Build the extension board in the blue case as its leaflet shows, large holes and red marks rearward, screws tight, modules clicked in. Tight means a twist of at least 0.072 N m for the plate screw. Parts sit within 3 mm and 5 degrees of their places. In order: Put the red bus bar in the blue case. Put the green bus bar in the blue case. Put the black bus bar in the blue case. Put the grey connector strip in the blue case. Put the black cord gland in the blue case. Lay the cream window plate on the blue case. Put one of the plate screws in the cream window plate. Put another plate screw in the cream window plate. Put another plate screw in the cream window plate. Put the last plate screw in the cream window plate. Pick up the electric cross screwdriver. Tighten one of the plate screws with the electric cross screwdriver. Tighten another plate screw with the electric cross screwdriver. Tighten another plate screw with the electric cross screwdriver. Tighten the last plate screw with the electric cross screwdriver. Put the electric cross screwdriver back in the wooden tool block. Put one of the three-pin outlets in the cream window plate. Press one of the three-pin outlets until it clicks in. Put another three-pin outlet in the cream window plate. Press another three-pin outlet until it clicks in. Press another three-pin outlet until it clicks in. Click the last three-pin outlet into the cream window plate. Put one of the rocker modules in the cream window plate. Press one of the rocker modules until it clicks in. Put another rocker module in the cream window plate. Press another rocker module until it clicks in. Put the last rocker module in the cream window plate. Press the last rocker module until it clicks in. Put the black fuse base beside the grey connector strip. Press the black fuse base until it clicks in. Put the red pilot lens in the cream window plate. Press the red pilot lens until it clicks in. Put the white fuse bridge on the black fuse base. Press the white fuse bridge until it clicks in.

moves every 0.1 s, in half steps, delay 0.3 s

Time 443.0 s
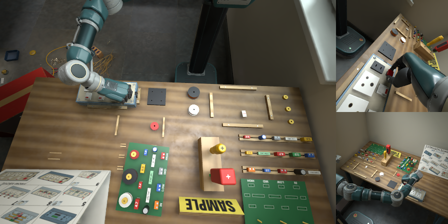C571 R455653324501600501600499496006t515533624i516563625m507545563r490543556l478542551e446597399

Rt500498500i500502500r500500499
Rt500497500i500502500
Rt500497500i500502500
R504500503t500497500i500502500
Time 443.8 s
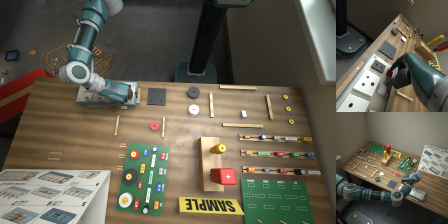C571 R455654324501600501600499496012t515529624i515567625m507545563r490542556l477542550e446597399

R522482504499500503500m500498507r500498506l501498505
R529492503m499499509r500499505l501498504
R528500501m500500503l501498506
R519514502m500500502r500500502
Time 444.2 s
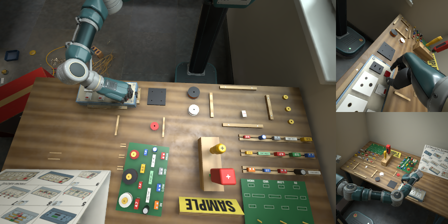C571 R457650324501600501600499496014t515527624i515567625m507543566r490541558l478541552e445596400

R511524503m500500502r500500502l500500504
R505530504r500500502l500500502
R504530507r500500502l500500502
R503530505500500500500t500501501m500501502r500500502
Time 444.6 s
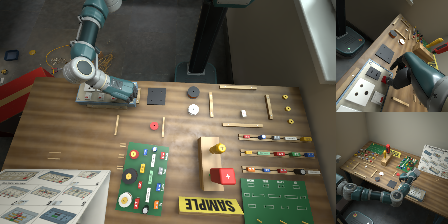C571 R460652324500600500600500495014t515526624i515567625m507543571r490541562l479539558e445597400

R502530504t501501501r500500502
hold
Rt502501501
hold
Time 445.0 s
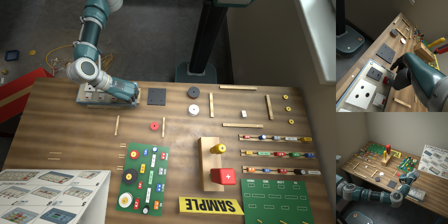C571 R461652324499600499600501495014t514526624i515567625m506543573r490541564l478539559e445597401

Rt502500502
R504528503
R502518504t503500502
R501506502
R496500500
R489496501t503498500
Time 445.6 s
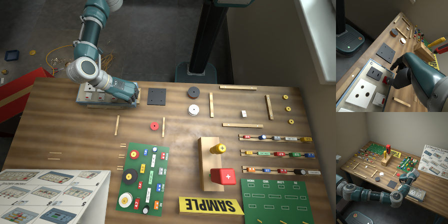C571 R460652324498600499600502495013t514527625i515567625m507544574r490541565l478539560e445597401

R479496504t501497500
R475498504499502498500t500496500
R484508504t499499499
R495516503t498500499
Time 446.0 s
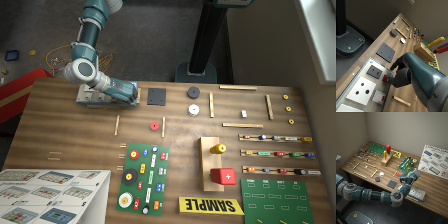C571 R458652324500600500600500496013t517527625i515567625m507544574r490541565l478539560e445597400

R501512502
hold
Ri499501500
Rt500505500i500495500
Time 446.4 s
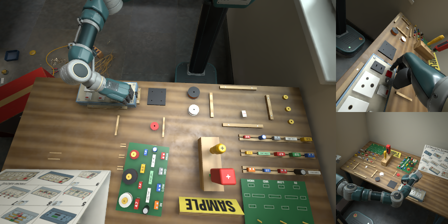C571 R455654324500600500600500495014t515526624i515567625m507544574r490541565l478539560e446598400

hold
Rt500505500
Rt500499500i501494500
Rt500502499i500497499
Rt500507498i501493498m500500499r500500499l501500499
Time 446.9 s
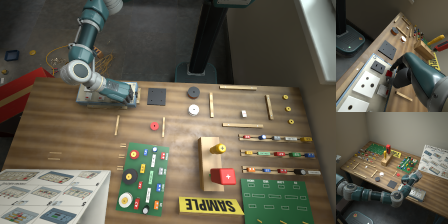C571 R455654324500600500600500495009t515529625i515563626m507544574r490541565l478539560e446598400

Rt501512497i502490497m500500497r500500497l501500497
Rt501513497i502489497
Rm500500497r500500497
Rm500500497r500500497l501501497
Ri501489496m500500497
Rm500500497r500500497
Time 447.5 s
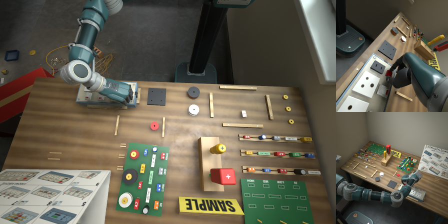C571 R455654324500600500600500495007t515531624i516562626m507544571r490541562l479539557e446598400

Rm500500497r500501497l500500498
R501496502
R501492502m500500497r500501498l500500498
R503490501
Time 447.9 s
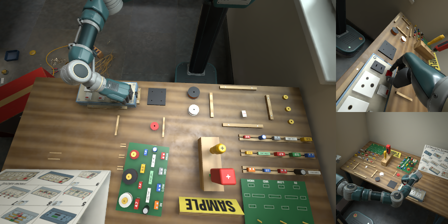C571 R455654324500600500600500495007t515531624i515562625m507544568r490541559l479540554e446598400

R504490503t501510497m500500497r500501498l500501499
Rt500503499i501496499m500501498
Rt500504499i501495499m500501499r499501500
Rt500505498l500501500
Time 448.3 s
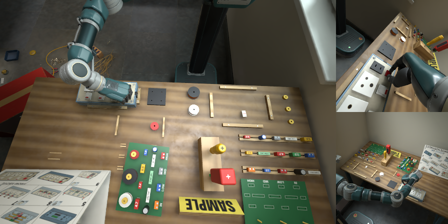C571 R455652324500600500600500495000t516537623i516557624m507544564r490542557l479540552e446597400

Rt500504499r500501500
R501500502t500501500i500499500m500500501r500500501
Rt500498501m500499502l501499501
Rm500499503r500499502l501499502
Rt500498500i500500499
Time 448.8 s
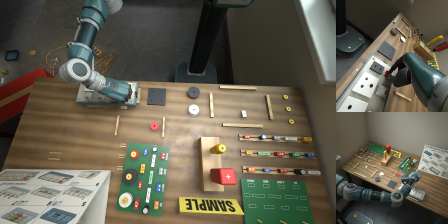C571 R455652324500600500600500495000t516540622i517555624m507545563r490543557l478542552e446597400

Rt499494501i499505501m500499503r500500503l501499502
Rt500490501i499509501m499500507r500500504l501498503
Rt500490502i499510502r500500504l500499505
Rt500493501i499509501r500500503
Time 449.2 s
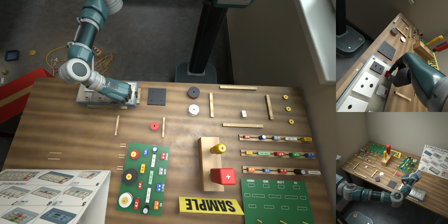C571 R455652324500600500600500495000t515537623i516557624m507544567r490542559l479540554e446597400

Ri499504500m500500502r500500502
Rm500500502r500500502l500500502
hold
Rr500499501
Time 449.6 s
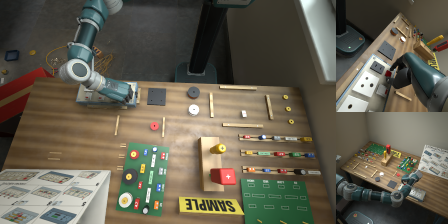C571 R455652324500600500600500495014t515527624i515567626m506544573r490542564l479539559e446597400

hold
Rr500499501
Rr500499501
hold
R504490503
R505474502
R520466499
R543474496e500492496
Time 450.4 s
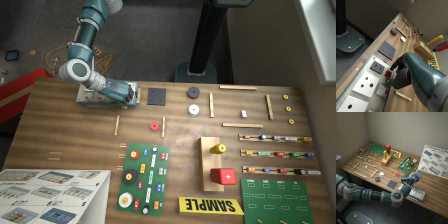C571 R455652324500600500600500495014t515526624i515567625m506544574r490540566l478539560e446597400

R571486493500498500500t500499500i500501500e501490493
R596494489500496500500e504498487
R614498486
R623500486500496500500
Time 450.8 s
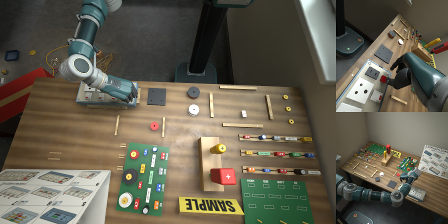C571 R463647323500600500600500495015t515526624i515568625m506544574r490540566l478539560e445595400

R626500487499496498500
R626500487499496498500
R626500487e524510454
R626500487500496500500e528508450
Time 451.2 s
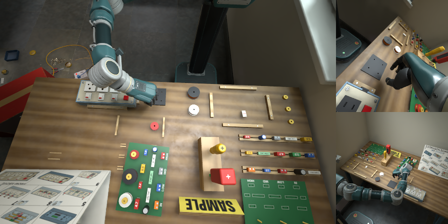C571 R487647319500600500600500498016t515525624i515568625m506544575r490540566l478539560e448597395

R626502487e533506445
R628502486499496498500e538508442
R625502485
R626502487497496499500
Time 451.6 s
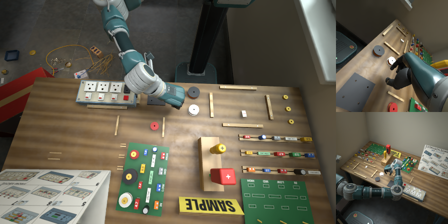C571 R513648316500600501600500501016t515525624i515568625m506544575r490540566l478539560e453599384

R626504487
R626504487500496500500e565508435
R626506487e573506436
R626508487499496498500e577508440
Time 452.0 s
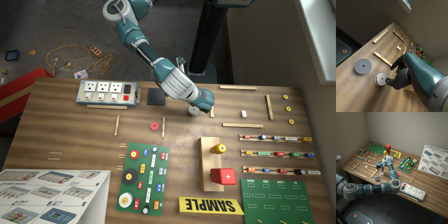C571 R539649313500600500600500503016t515525624i515568625m506544575r490540566l478539560e464601371

R624512488e582510445
R622514489499496498500e588510448
R610514491
R590512492498498501500
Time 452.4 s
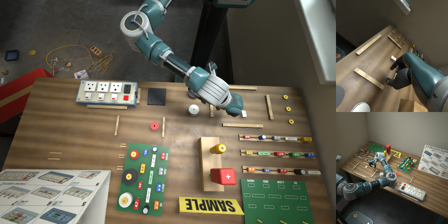C571 R565651310500600500600500506016t515525624i515568625m506544575r490540566l478539560e481602358

R563516495
R535526498
R513526500
R505514502
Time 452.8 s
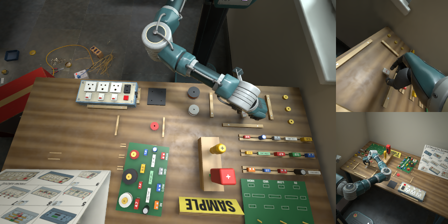C571 R584654307500600500600500508016t515525624i515568625m506544575r490540566l478539560e496604351

hold
hold
hold
hold
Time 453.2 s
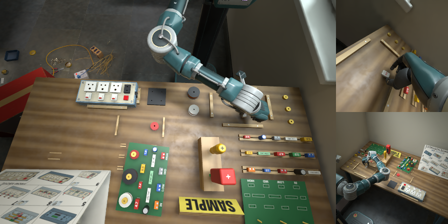C571 R586657307500600500600500507016t515525624i515568625m506544575r490540566l478539560e497606351

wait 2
R501508506500502500500
R500518509
R500524509500502500500
R500524504
R501514502
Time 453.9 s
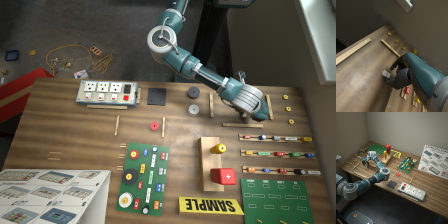C571 R586660308500600500600500506016t515525624i515568625m506544575r490540566l478539560e497607351

hold
hold
Rt500506500i500496500
R503500501
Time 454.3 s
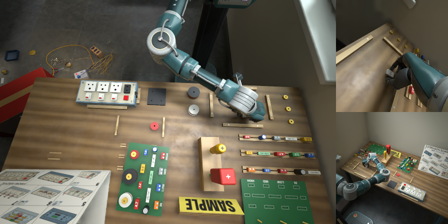C571 R586662308500600500600500506016t515525624i515568625m506544575r490540566l478539560e497609352

Ri500496500
Rt500505500i500496500
Rt500504500i500496500
Rt500504500i500496500
Rt500503499i500497499
